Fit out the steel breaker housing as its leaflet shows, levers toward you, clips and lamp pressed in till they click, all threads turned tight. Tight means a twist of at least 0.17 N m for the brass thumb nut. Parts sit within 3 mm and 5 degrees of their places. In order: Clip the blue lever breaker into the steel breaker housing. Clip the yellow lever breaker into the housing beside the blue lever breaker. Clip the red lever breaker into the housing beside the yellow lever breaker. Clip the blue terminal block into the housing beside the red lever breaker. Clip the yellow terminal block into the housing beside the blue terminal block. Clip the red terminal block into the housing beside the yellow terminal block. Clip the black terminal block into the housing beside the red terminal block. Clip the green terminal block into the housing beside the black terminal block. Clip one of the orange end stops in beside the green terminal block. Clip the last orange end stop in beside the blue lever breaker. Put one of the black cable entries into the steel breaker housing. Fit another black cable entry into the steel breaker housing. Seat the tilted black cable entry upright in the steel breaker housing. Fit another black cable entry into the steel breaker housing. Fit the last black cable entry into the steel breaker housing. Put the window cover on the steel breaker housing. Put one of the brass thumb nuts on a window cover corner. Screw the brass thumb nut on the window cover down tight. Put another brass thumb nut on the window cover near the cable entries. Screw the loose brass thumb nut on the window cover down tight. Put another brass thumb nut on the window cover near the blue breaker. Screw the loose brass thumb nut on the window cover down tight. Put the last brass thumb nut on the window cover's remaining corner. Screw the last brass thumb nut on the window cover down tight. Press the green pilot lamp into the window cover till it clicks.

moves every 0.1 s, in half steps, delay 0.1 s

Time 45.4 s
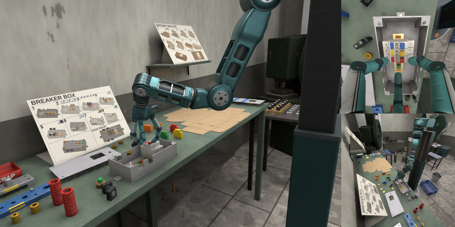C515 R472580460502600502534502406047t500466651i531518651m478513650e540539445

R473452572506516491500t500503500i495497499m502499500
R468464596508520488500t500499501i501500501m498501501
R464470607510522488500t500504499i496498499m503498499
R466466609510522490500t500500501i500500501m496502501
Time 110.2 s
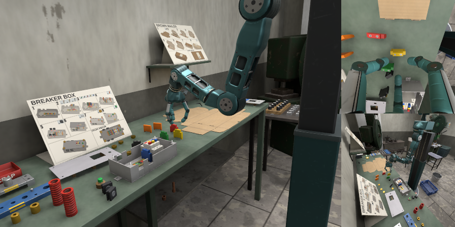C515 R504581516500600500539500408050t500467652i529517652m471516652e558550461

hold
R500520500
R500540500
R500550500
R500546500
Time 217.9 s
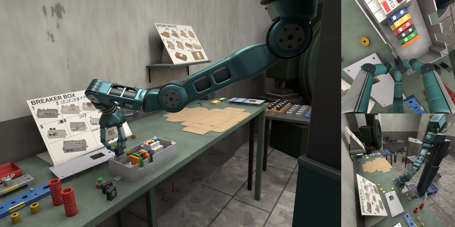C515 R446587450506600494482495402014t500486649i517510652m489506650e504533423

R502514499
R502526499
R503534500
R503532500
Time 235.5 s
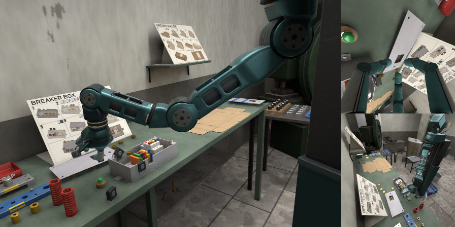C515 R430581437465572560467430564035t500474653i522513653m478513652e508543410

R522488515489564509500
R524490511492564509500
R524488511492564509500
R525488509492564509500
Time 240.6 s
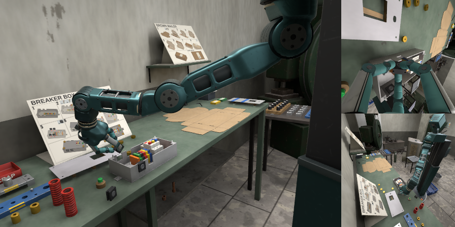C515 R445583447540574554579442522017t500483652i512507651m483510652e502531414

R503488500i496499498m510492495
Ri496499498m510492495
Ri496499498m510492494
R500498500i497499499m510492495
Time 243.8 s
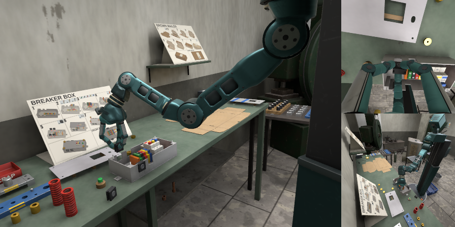C515 R446583450499600500591501541017t500483652i513507651m484509651e519550433

R496516498t499506497i497501499m511490493
R500516500i497501499m511490493
R500516500i497501499m511490493
R500512500i497501499m509491494
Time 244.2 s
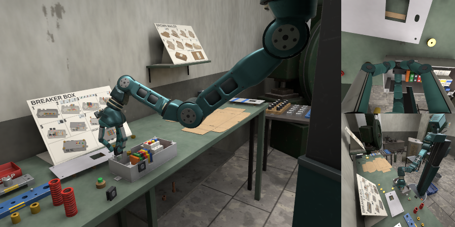C515 R446586449500600498591501542017t500483651i513507651m484509651e519551433

Rt499506498i497501499m509491495
Rt499506498i497501500m510490495
Rt499506498i497501500m511490494
Rt499506497i497501499m511490493
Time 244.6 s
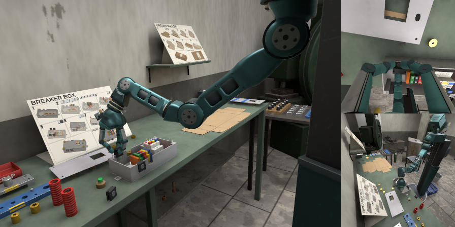C515 R445587449500600498591501541017t500483652i513507652m484510651e519551433

Rt499506497i497501499m511490494
Rt499506497i497501499m511490494
R500508500t499506497i497501499m510490494
R500518500t499506497i497501499m510490494
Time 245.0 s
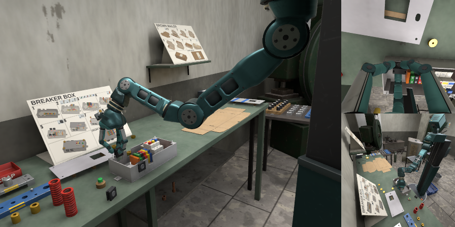C515 R446587449500600499591501542017t500483652i513507652m484509651e519551433

R500526500i497502499m511490494
R500526500t499506498i497502499m511490494
R500522500t499506498i497502499m510490494
R500516500t499506497i497501499m511490493
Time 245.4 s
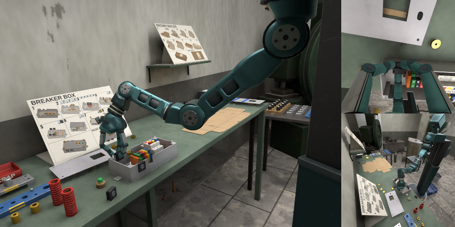C515 R446593449500600498591501541017t500483652i513507651m484509651e520552432

R500510500t499506497i497501499m510490494
Rt499507497i495501499m510490494
Rt499508497i494500498m511489494
Rt499509496i492499497m512488493
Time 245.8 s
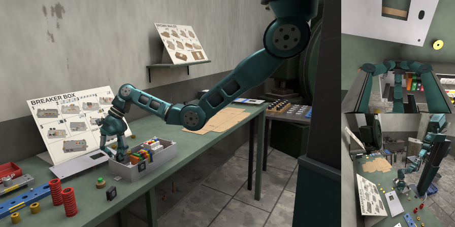C515 R446593449499600499591501541016t500484651i512507651m484509651e521552432

Rt499509496i493500497m512489493
Rt499509496i493500498m512488493
Rt499509496i494500498m512488493
R500504500t499509496i494500498m512488493
R500500500t499509496i494500498m512488493
R500498500t500505498i497500499m506494497
Rt500501500i499500500m501500500
R500498500t500499500i501500500m499500500
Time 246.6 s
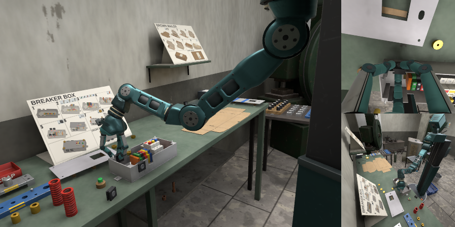C515 R445593449500600498591501541017t500483652i512507651m483510652e520552432

Rt500498500i502501500m499501500
Rt500498499m499501499
Rt500498500i502501500
Rt500498500i502501500m499501500
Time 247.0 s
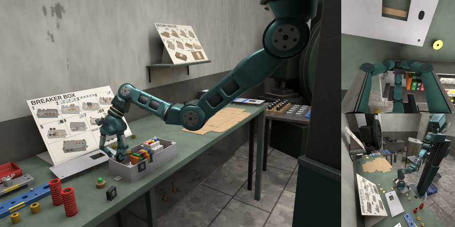C515 R445593449500600499591501541022t500481652i515509651m481511651e520552432

hold
R500490500m501500500
R500472500t500498500i503502500m501500500
R499452493500498500500t500495501i506504501m498501501
R501438482500496500500t500495501m497502501
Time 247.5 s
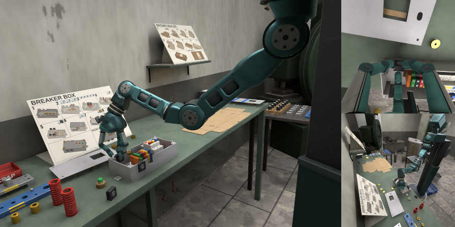C515 R445588449500600499591501542026t500478652i518510651m481511651e519551433

R502444455502492499500
R507462418500488497500t500498500
R507486390500484497500i501501500
R508504379502480499500
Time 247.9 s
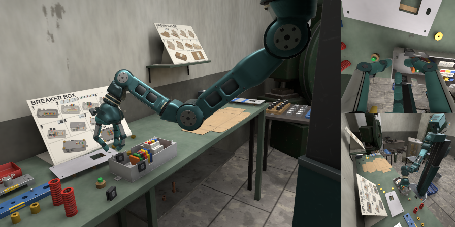C515 R446579434500600499587500549034t500474652i522512652m478513652e518552426

R509518383502482499500
R511522394500484500500
R510522410498486501500
R511520427498488501500
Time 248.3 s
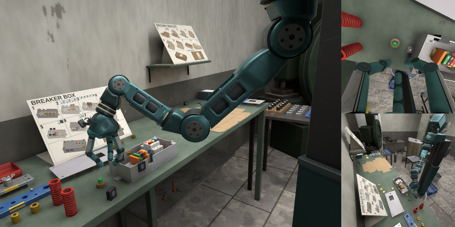C515 R449583411500600500580500560034t500474652i522513652m478513652e520557415

R509514444498492501500
R506510459500494500500
R503506475
hold
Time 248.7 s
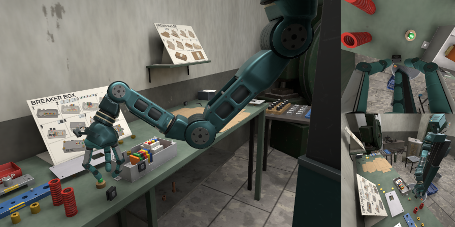C515 R450586402500600500577500563035t500474652i522513652m478513652e522559410

hold
hold
hold
hold
hold
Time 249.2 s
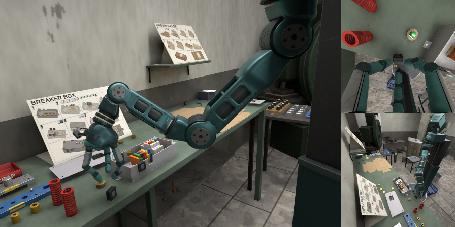C515 R450586401500600500577500563035t500474652i522513652m478513652e522559410

hold
R502520499498498501500
R502542499498496501500
R503554500500496500500
R501550502
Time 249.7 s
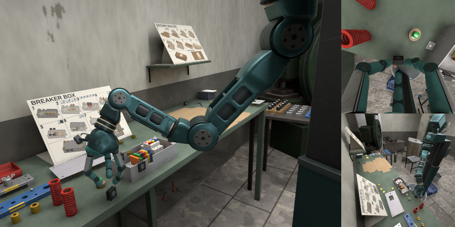C515 R450593401500600500576500565035t500474652i522513652m478513652e524561410

R501540502
R500528500
R500514500
hold
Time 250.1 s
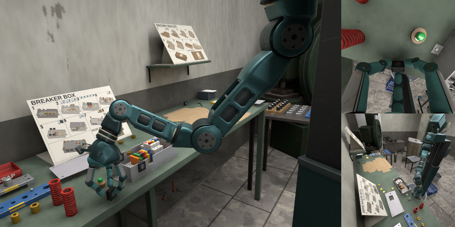C515 R450599401500600500576500565035t500474652i522513652m478513652e526562410

hold
R500500500t500502500i498499500m502499500
Rt500508500i493496500m507496500
Rt500512500i490494500m510494500
Rt500509500i493496500m507496500
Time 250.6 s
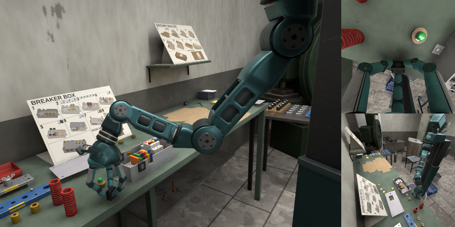C515 R450599401500600500576500565023t500481653i517510653m483510653e526562410

Rt500502499i496498498m504497498
Rt500504496i492495494m510494493
Rt500507495i488493492m515492491
Ri489494494m514492492
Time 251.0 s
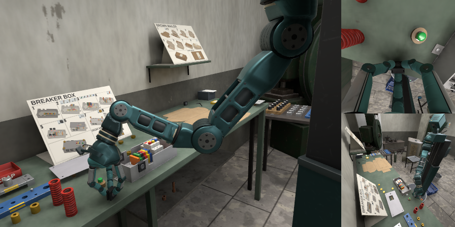C515 R450599401500600500576500565018t500484651i514508651m484509652e526562410

Rt500508497i490494495m515491492
Ri490494495m514492493
hold
R500498500
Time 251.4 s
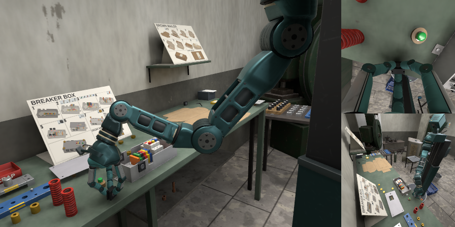C515 R450599401500600500576500565015t500485651i511507650m483510652e526562410

R500490500
R500480500
R500472500
R500470500
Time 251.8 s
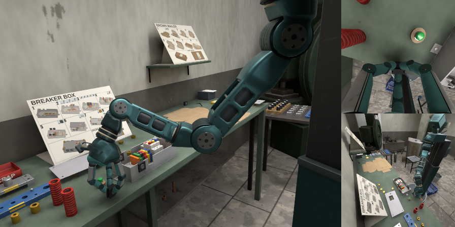C515 R450596401500600500576500565015t500486651i511506650m483510653e525562410

R500472500
R500478500
R500486500
hold
